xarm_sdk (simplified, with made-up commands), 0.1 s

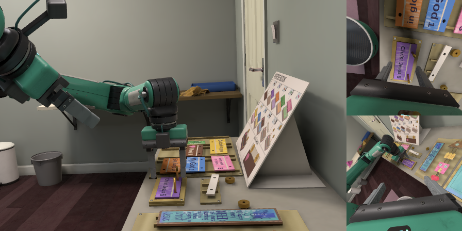R 557 -90 282, 14 78 -60, 78 -47 -42, 110. L 624 211 49, 2 0 -100, 99 14 2, 66. Camera 870 -590 354, -26 95 -18, 96 26 -6
right.set_servo_cartesian([557.0, -89.7, 282.5, -145.1, -42.7, 33.8])
right.set_gripper_position(850)
left.set_servo_cartesian([623.9, 210.9, 48.8, 178.9, -0.1, 98.1])
left.set_gripper_position(514)

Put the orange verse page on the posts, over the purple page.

right.set_servo_cartesian([556.7, -89.6, 282.6, -145.1, -42.7, 33.8])
left.set_servo_cartesian([620.1, 223.3, 78.0, 177.0, -0.6, 84.6])
